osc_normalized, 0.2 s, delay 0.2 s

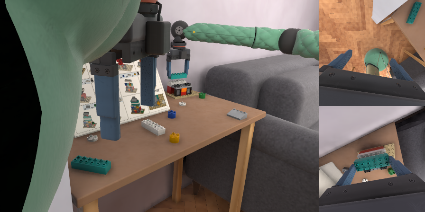R 926 -356 848, 0 1 -100, -30 -95 -1, 94. L 407 434 995, 0 0 -100, 41 -91 0, 110. Base. Camera 177 645 1113, 62 -71 -34, -75 -66 3

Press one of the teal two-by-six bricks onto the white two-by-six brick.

[-0.001, -0.003, 0.001, 0.000, 0.000, 0.000, -0.53, -0.002, 0.002, 0.000, 0.000, 0.000, 0.000, -1.00, 0.000, 0.000, 0.000]
